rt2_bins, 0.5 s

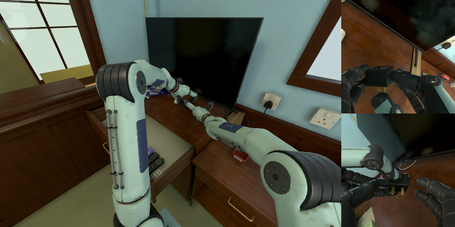R 639 476 334, 48 86 -16, 64 -47 -61, 80, tips 0 -52 176, 15 50 178, -15 50 178. L 659 486 355, 71 -24 -67, 26 -79 55, 43, tips 0 -6 166, 15 -72 178, -15 -71 178. Camera 32 62 790, 57 57 -58, 71 -71 0

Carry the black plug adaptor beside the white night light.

0 137 143 125 129 130 127 179 128 139 128 128 116 128 128 116 128 128 128 128 128 128 128 208 128 128 128 128 128 128 128 128 128
